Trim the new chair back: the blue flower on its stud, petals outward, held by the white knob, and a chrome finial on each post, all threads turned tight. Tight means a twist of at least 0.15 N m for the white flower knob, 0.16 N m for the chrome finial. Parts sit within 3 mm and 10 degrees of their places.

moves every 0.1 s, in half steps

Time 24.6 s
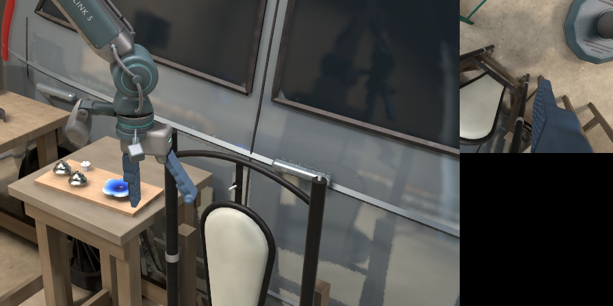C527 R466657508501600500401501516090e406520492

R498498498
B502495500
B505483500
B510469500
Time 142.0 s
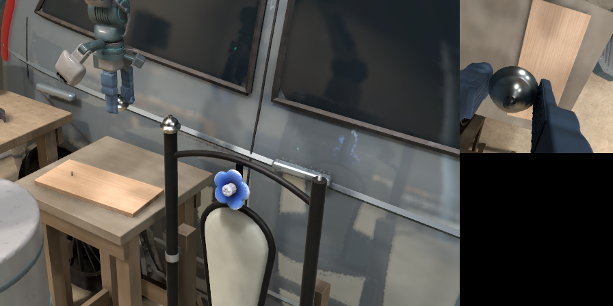C527 R438662624499600501452500413046e412538553

R615448467503490498500
R613450462503490496500
R612452457503490496500
R611456450503490496500
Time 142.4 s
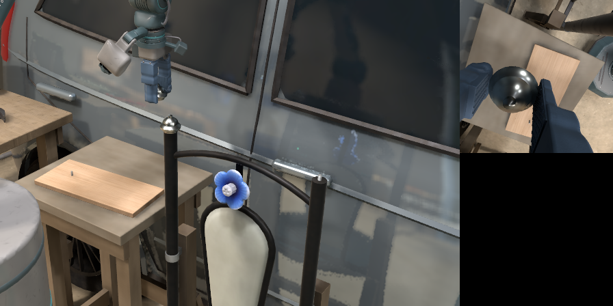C527 R464651616500600503459503409046e422535545

R610460442501488497500
R605464435499486498500
R601470429499486498500
R597476421499488498500
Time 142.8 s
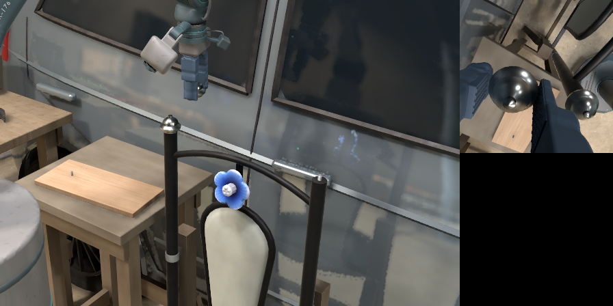C527 R488644602500600504468504405046e432534537

R594482413497488499500
R589486407496486499500
R583492403496486499500
R583496401496486501500
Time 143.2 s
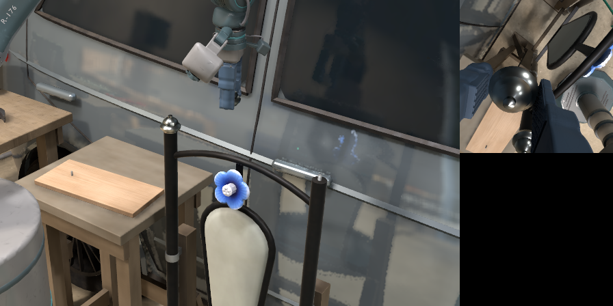C527 R506641585500600502477502403046e441535528

R580498398496486501500
R580498397498486500500
R577498395498486500500
R578496396498486500500
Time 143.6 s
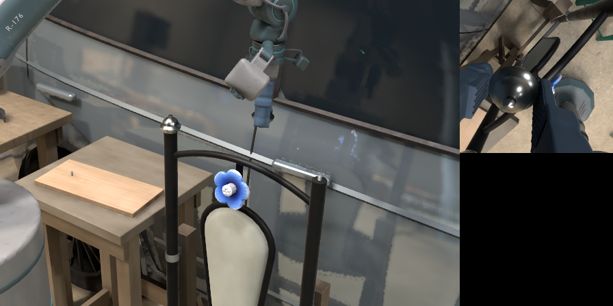C527 R526642560498600500489500401046e451538519

R576496396500484498500
R573496399500484496500
R561496409500488496500
R548496425500490498500
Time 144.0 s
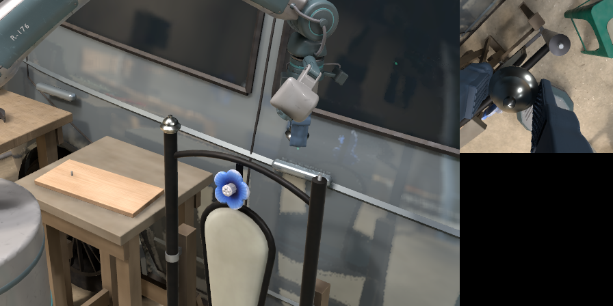C527 R542641538498600500501500400046e459542509

R534496446500492498500
R521496462498494498500
R509496480
R500496492
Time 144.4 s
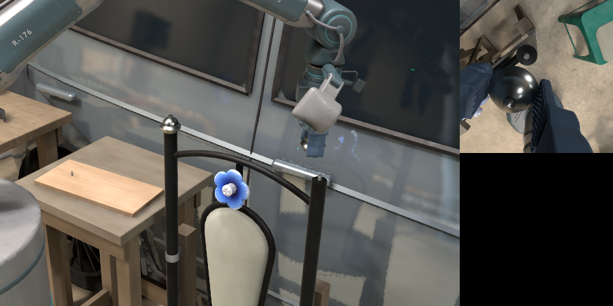C527 R548641530499600499505499400046e462544505

hold
hold
R506508498
R514520499
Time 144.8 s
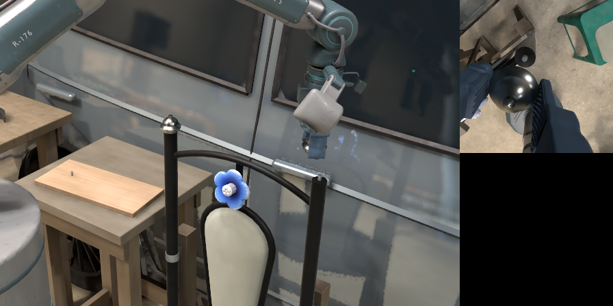C527 R549643530499600499505499400046e463545506

R518534499
R518540497
R512536496
R504528498
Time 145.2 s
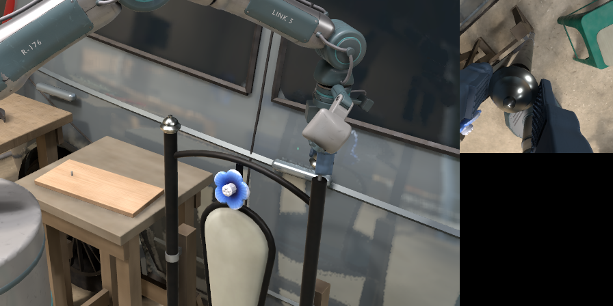C527 R553651529499600499505499400046e468552506

R498520500
R496514500
hold
R498498498
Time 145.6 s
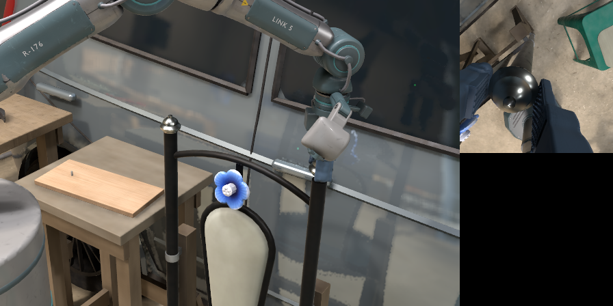C527 R553654530499600499505499400046e468553506

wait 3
R496498498
R496502498
R498504498
R498504498
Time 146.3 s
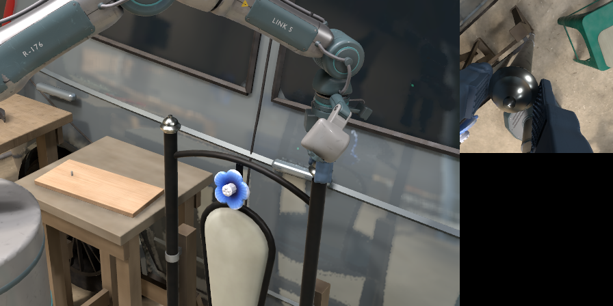C527 R553655529499600499505499400046e469553506

R498502498
R496500498
hold
hold
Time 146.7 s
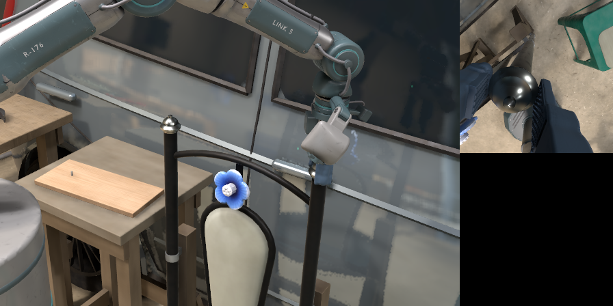C527 R553656529499600499505499400047e469554506

hold
R496502498
R496506498500508500500
R488504500500546498500
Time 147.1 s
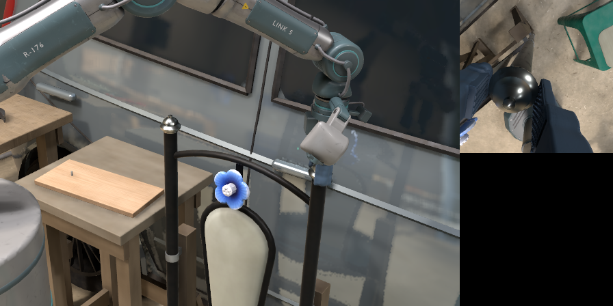C527 R553657529499600499503499400046e469554507

R480502502500588498500
R477502507500608500500
R478502509501610502500
R480502513500610500500
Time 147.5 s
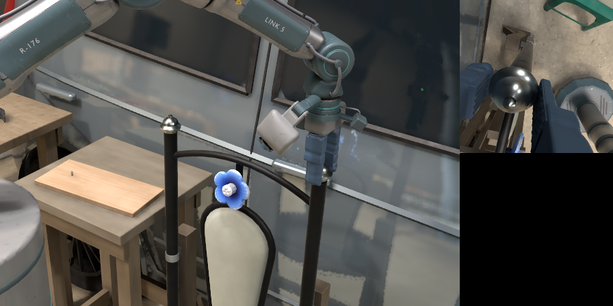C527 R550657531500600499443500418046e467551507

R483502517500612500500
R488502519500612500500
R493502521500610500500
R498502520500610500500
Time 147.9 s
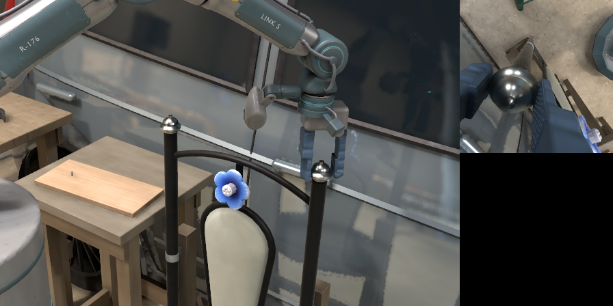C527 R547657535500600499401500487046e466550510

R502502520500610498500
R506502519500612498500
R510502518501612497500
R515502514500610497500
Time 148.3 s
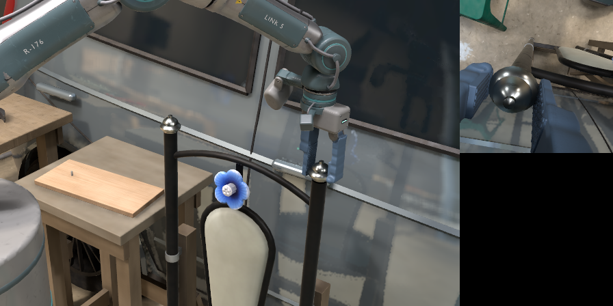C527 R549657539499600499431500572046e467553512

R516502509500610497500
R519502504498612496500
R521502501497612497500
R521502497496610498500
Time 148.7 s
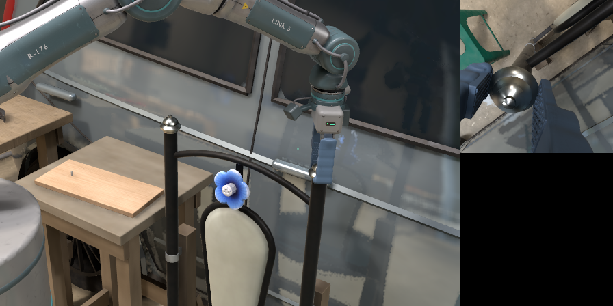C527 R553657541499600500497500600046e470558512

R519502492498610498500
R517502487498612499500
R514502484497612499500
R510502481496610498500
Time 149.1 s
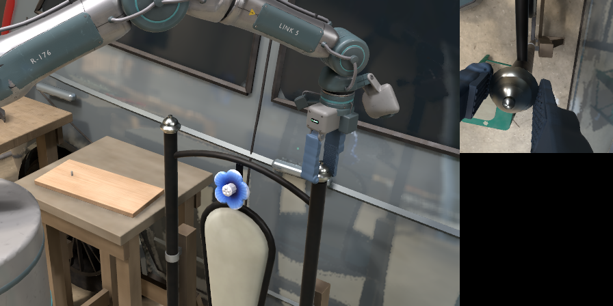C527 R557657539499600501579500561046e472561511

R507502478496610499500
R502502477498612499500
R498502477498612500500
R493502478498612500500
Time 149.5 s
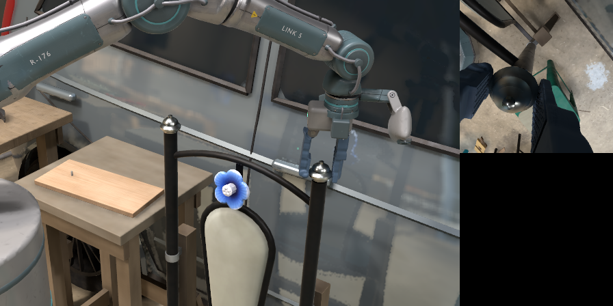C527 R558657534500600500598500483046e472561509

R488502478498612500500
R484502481496612500500
R482502483496604501500
R487502490497564500500
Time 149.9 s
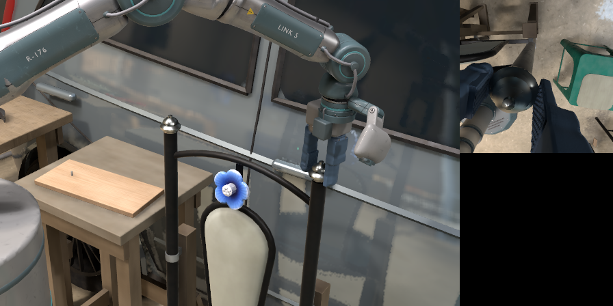C527 R556657530500600501555500416046e471557507

R493502496497522501500
hold
hold
R497502496498502499512
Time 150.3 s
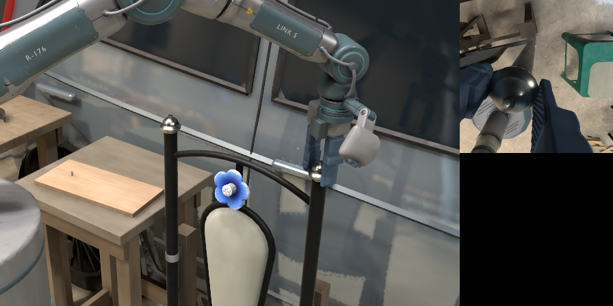C527 R555657530499600500546500411046e471557507

hold
hold
hold
R497494501500496500500
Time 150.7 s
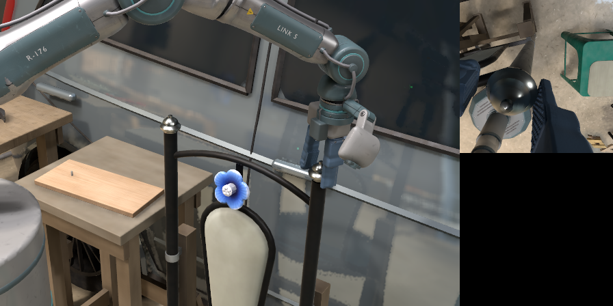C527 R555658530499600500546500411058e471557507

R502494501500478500500
R509494500500454500500
R514496508502420501500
R515496516503394500500
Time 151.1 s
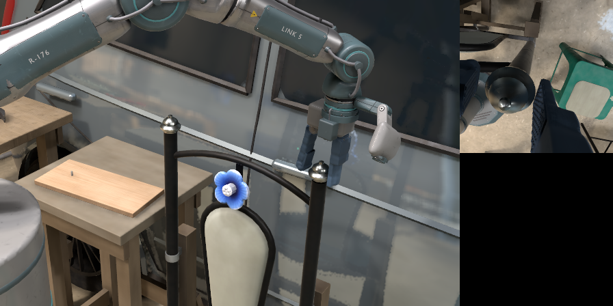C527 R558657532499600500581501441058e472559507

R510498523501384499500
R503496526502384499500
R497496524502384499500
R492498523502382500500
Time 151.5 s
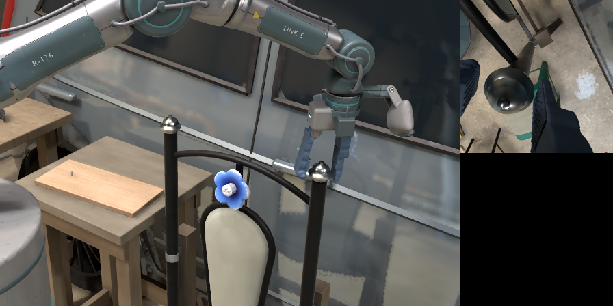C527 R559657537500600499597500525058e473562510

R487498522502382500500
R481498521502382501500
R477496516502382501500
R474496510501382501500
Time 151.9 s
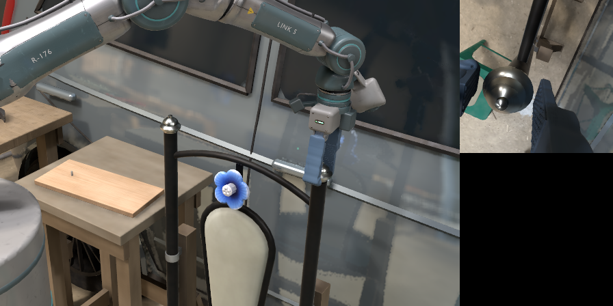C527 R555657542500600499540501591058e471561513

R471496505503384501500
R468496499503384501500
R471494492502382502500
R473496488502382502500
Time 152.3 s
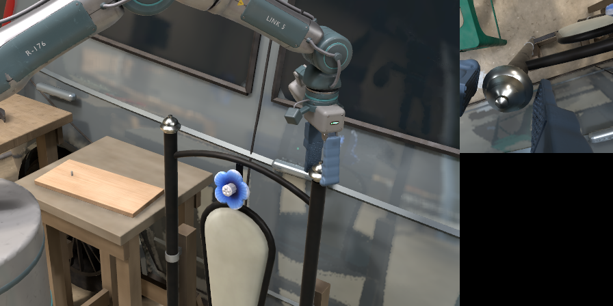C527 R550657542500600500454500589058e468555513

R475496482501384503500
R479498477502384501500
R485496473501382501500
R489496471501382502500
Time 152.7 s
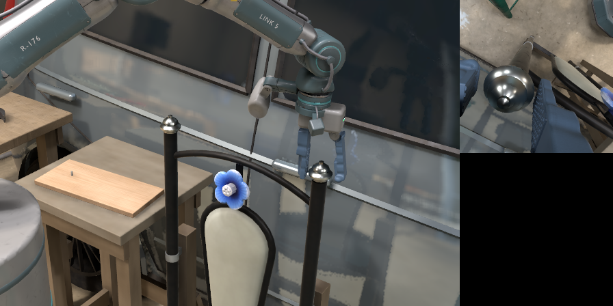C527 R546657538500600500405500531058e465550510

R495496472501382502500
R501498472500382500500
R509498475500382500500
R512496479502390501500
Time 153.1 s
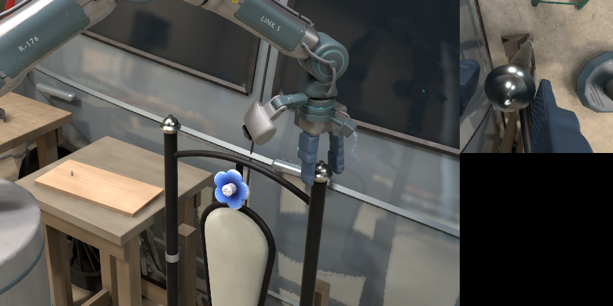C527 R547657532500600500416500445058e466549508

R512496489502420501500
R510496496500454500460
R504498499499480498460
R500498500499494498460
